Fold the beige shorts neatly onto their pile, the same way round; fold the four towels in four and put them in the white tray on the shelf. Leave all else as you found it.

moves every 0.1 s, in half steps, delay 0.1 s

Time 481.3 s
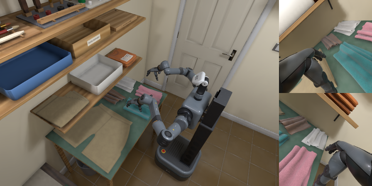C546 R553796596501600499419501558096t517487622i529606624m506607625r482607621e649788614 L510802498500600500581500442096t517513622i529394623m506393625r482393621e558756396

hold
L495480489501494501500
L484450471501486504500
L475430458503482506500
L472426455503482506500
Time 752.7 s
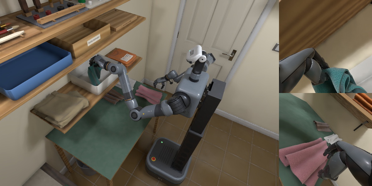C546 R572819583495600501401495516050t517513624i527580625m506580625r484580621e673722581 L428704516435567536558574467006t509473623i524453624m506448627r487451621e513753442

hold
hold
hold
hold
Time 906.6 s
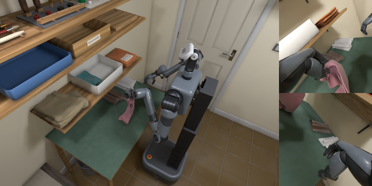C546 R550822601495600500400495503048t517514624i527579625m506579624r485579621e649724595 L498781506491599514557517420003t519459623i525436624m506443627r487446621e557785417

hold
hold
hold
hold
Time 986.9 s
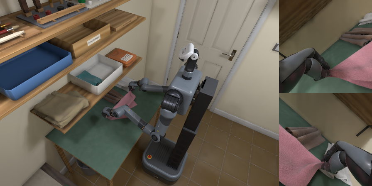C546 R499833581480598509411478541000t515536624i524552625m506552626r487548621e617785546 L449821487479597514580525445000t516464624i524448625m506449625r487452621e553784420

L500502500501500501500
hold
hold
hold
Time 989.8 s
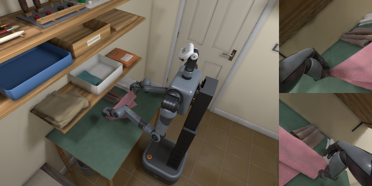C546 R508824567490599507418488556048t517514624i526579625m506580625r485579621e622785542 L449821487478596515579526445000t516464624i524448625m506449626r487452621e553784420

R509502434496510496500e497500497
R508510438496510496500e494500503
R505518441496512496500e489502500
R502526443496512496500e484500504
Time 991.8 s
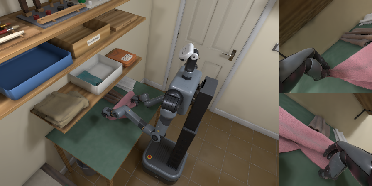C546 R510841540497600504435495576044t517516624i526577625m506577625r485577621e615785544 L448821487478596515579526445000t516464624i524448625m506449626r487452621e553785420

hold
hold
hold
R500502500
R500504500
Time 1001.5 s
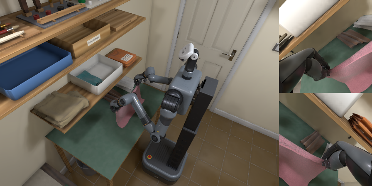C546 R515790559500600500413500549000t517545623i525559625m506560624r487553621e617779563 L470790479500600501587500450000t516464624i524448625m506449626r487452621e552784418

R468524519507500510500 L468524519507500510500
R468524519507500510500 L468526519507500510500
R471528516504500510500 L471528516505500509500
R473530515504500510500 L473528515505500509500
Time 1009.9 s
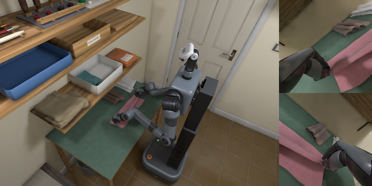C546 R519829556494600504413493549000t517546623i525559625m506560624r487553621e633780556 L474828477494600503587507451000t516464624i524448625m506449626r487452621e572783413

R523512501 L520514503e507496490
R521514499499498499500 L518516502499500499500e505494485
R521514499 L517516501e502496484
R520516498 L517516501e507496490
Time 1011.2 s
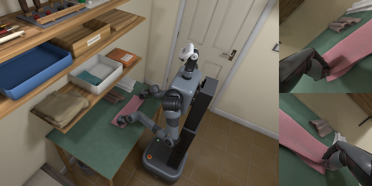C546 R530836556495600502413494549000t517546623i525559625m506560624r487553621e642777555 L483836477495600502587505451000t516464624i524448625m506449626r487452621e577782410

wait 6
Rt503520490i499485494m500497498r500505500 Lt504473488i499516493m500505496r500495501
Rt501495499i500503499m500509501r499515501 Lt502497497i501495499m500488500r498481501
Rt500472502i502517500m500517501r498525500 Lt501518500i502476500m500477501r497471500
Rt501471502i502518500m500518501r498520500 Lt501525500i502476500m500473500r498476500
Rt500470500i502519499m500514500 Lt500526501i502480499m500482499r499489499
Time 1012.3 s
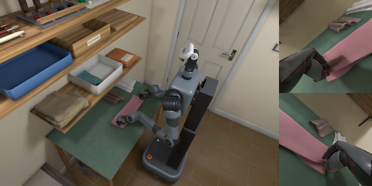C546 R530836556495600502413494549009t517540623i525563625m506567624r486567622e642777555 L483836477495600502587505451008t517465623i524442625m506439626r486436622e577782410

Rt500486499i501508499m500506500r499505499 Lt500512500i501489499m500491498r499493499
Rt500495499 Lt500503500i500495499
Lt500499500
Rt500501500r500501500
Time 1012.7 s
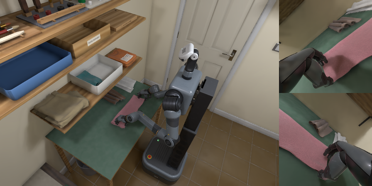C546 R530836556495600502413494549051t517513623i527580624m506580625r485579621e642777555 L483836477495600502587505451051t517488624i527420625m506421624r485421621e577782410

hold
R500498500
L500498500501498499500
hold
L500500500500500500500
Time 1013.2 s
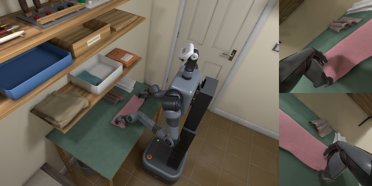C546 R530836556495600502413494549050t517513623i527580624m506580625r484580621e642777555 L483836477496600503587505451051t517487624i527420624m506420624r484420621e577782410

R501498501 L500500500
hold
L500498500
R500500500499502499500
hold
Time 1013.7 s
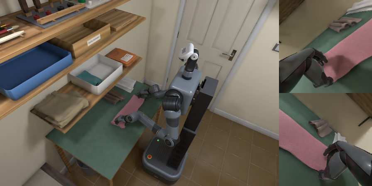C546 R530836556495600502413494549050t517513623i527580624m506580625r484580621e642777556 L483836477495600503587505451051t517487624i527420625m506420624r484420621e577782410

hold
R500498500 L499498499
hold
hold
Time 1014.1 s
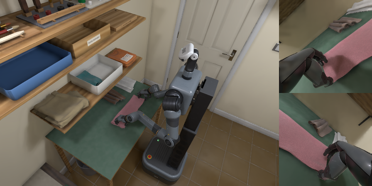C546 R530836556496600502413495550050t517513623i527580624m506580625r484580621e642777555 L483836477495600503587505451051t517487624i527420624m506420624r484420621e577782410

hold
hold
R501484501 L501484499
R503468503501500499500 L500468497
R503462503 L500462497
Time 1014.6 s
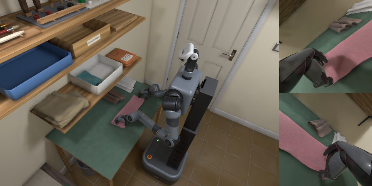C546 R530833557496600502413495550050t517513623i527580624m506580625r484580621e642777556 L483834477495600503587505451051t517487624i527420624m506420624r484420621e577782410

R501464501 L500462497
R501464501 L500462497
R503466503501498501500 L499466499
R501478501 L500480500
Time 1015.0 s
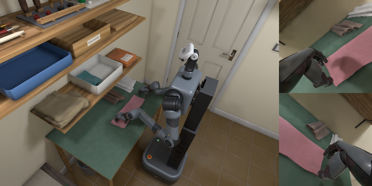C546 R530825557496600503413495549050t517513623i527580624m506580625r484580621e643776557 L483825476495600503587505451051t517487624i527420624m506420624r484420621e577781408

R501492501500500500500 L500492500
hold
hold
R482494481500484497500t500499500i500501501m500501500r500501500 L491496478500506497500
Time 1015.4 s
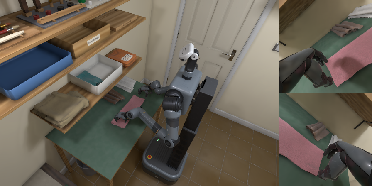C546 R531824557495600503413495549050t517513623i527580624m506580625r484580621e644776558 L483824476495600503587505451051t517487624i527420624m506420624r484420621e576781408

R466490461500470497500e465498533 L483492458500512497500
R458488452500464497500 L476490451499514499500
R458490452500462497500 L476492451497514497500
R458490452497462497500 L478492453497514497500
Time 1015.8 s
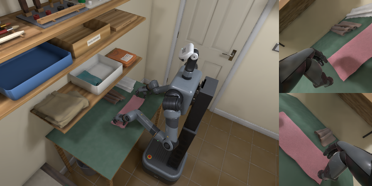C546 R524822549497600502404496529052t517513623i527581625m506581625r484581621e638776563 L479822468497600502583504444051t517487624i527420624m506420624r484420621e573779401

R458494449497462497500 L479490454499514499500
R458494446499464499500 L480492455499514499500
R455494443499464499500 L480492455499514499500
R455498443499462496500 L480494455499512496500
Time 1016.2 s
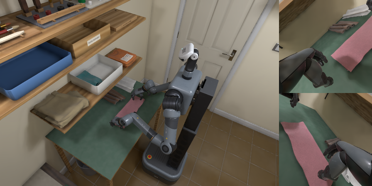C546 R515821538498600501400498502052t517513623i527581625m506581625r484581621e626776568 L475820458499600501577502436051t517487624i527420624m506420624r484420621e567774392

R455498443499462496500 L480494455499512496500
R452500440499464499500 L482494457499516499500
R451500436499464499500 L482494457500518500500
R451502433500464497500 L482494457500520500500
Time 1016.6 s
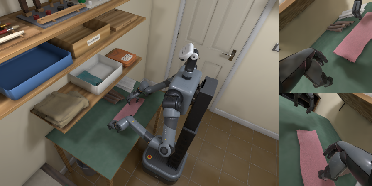C546 R505821525501600501403501474052t517513623i527581625m506581625r484581621e611775570 L471819449500600500569500428051t517487624i527420624m506420624r484420621e562768384

R449506430501464499500 L482494457500520500500
R446508427501462499500 L482496457500520500500
R444510426500462497500 L483494458500520500500
R444512426500464497500 L484494460499522499500
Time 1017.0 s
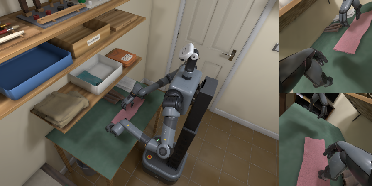C546 R494822510502600502415503448052t517513623i527581625m506581625r484581621e593773568 L467818439500600500557500418051t517487624i527420624m506420624r484420621e557760377

R447516426501464499500 L484496463499522499500
R449518428500464500500 L483496467500520500500
R449522430499464499500 L485498470500520500500
R453530432500468497500 L488498476500520500500
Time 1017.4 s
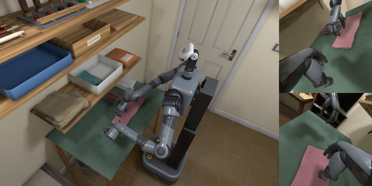C546 R482826494503600504432505427052t517513623i527581625m506581625r484581621e574767559 L463817431500600500544500410051t517487624i527420624m506420624r484420621e552755374

R460540436501472499500 L491500481500518500500
R471560448501480499500e449468422 L492500486500518500500
R481570465500488500500e457468431 L495500489500516500500
R492548486501494501500e477480458 L497498494500510500500
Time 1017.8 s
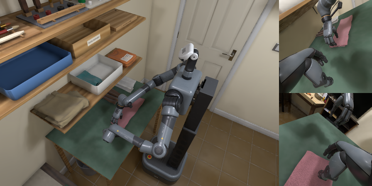C546 R475836482505600506447507416052t517513623i527581625m506581625r484581621e559760543 L461817427500600500531500405051t517487624i527420624m506420624r484420621e548753374

hold
hold
hold
hold
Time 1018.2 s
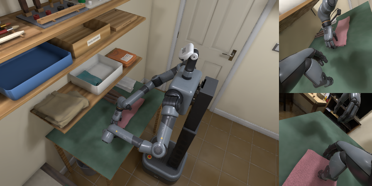C546 R474840481504600506448507415052t517513623i527581625m506581625r484581621e556757538 L461816427500600500528500404051t517487624i527420624m506420624r484420621e547753374

hold
R499502499
hold
hold
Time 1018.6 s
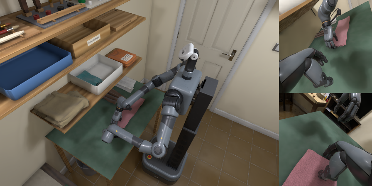C546 R474841481504600506448507415052t517513623i527581625m506581625r484581621e556757537 L461817427500600500528500404051t517487624i527420624m506420624r484420621e547753374

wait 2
R500502500
R500506500
R500506500
R501506501
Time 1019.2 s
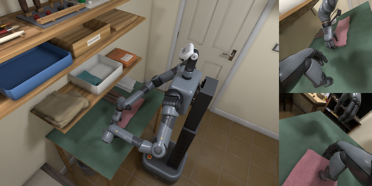C546 R474841481504600506448507415052t517512623i527581625m506581625r484581621e556757537 L461817427500600500528500404051t517487624i527420624m506420624r484420621e547753374

R501506501
Ri500500499
hold
hold
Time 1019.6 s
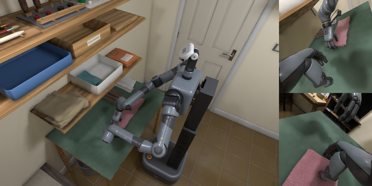C546 R474842481504600506448507415052t517512623i527581625m506581625r484581621e556757536 L461817427500600500528500404051t517487624i527420624m506420624r484420621e547753374

Ri500499500
hold
hold
Rt500505500i499495500m500495500r500495500
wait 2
R501506501t500505500i500495500m500495500r500495500
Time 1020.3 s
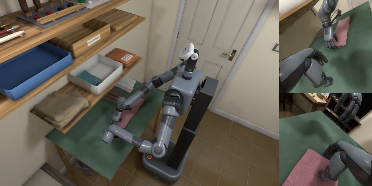C546 R474842481504600506448507415049t517513623i527580624m506578625r485577621e556757536 L461817427500600500528500404051t517487624i527420624m506420624r484420621e547753374

Rm500495500r500495500
Rm500495500r500495500
Rt500505500i500495500m500495500r500495500
Rt500506500m500495500r500495500
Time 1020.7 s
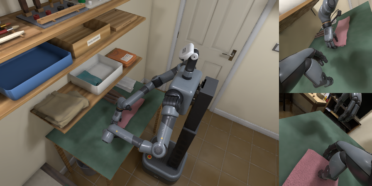C546 R474842481504600506448507415045t517514624i526578625m506572625r485572621e556757536 L461816427500600500528500404051t517487624i527420624m506420624r484420621e547753374

Rm500495500r500495500
R500504503t500506500i500495500m500495500r500495500
Rt500506500i500495500m500495500r500495500
R501506501t500507500i500495500m500495500r500495500
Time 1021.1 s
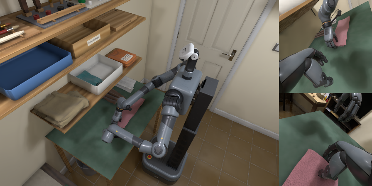C546 R474842481504600506448507415039t516515624i526575625m506567625r486566621e556757536 L461816427500600500528500404051t517487624i527420624m506420624r484420621e547753374

Rt500502500i500495500m500494500r500495500
Ri499494500m500494500r500495500
Rm500494500r500495500
Ri499494500m500494500r500495500
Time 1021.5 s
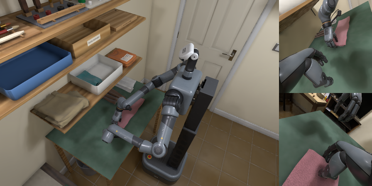C546 R474842481504600506448507415033t516516624i526571625m506560625r486561621e556757536 L461816427500600500528500404051t517487624i527420624m506420624r484420621e547753374

Ri499493499m500494499r500495500
Ri499493499m500494499r500494500
R500504503i499493499m500494499r501494500
Rm500495500r501494500
